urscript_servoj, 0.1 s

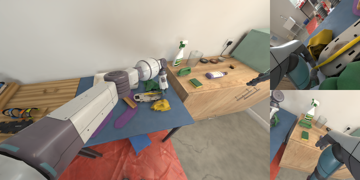R joints 24 143 -43 122 17 9 109, 491 -592 329, 0 0 -100, 100 0 0, 119, tips 21 -14 152, 30 130 154, 6 130 155. L joints 93 -9 -84 34 109 -95 -133, 723 -219 35, 1 -22 -97, 98 18 -3, 0, tips 23 -45 133, 27 -71 136, 8 -56 78. Torso joints 478. Base. Head 3 49. Camera 195 2 658, 66 3 -75, 5 -100 0
servoj([0.4201, 2.4929, -0.7495, 2.1253, 0.2956, 0.1521, 1.9002]) # right
rq_move(0) # right
set_thumb([0.021, -0.014, 0.152]) # right
set_index([0.030, 0.130, 0.154]) # right
set_middle([0.006, 0.130, 0.155]) # right
servoj([1.6291, -0.1556, -1.4629, 0.5858, 1.9030, -1.6500, -2.3201]) # left
rq_move(255) # left
set_thumb([0.023, -0.045, 0.133]) # left
set_index([0.027, -0.071, 0.136]) # left
set_middle([0.008, -0.056, 0.078]) # left
set_torso([0.478])
set_base([0.000, 0.000, 0.0000])
set_head([0.0485, 0.8482])

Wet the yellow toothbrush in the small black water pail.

servoj([1.6094, -0.0816, -1.4378, 0.7292, 1.9018, -1.5612, -2.1591]) # left
rq_move(254) # left
set_thumb([0.026, -0.055, 0.129]) # left
set_index([0.029, -0.061, 0.130]) # left
set_base([0.000, 0.000, 0.0002])
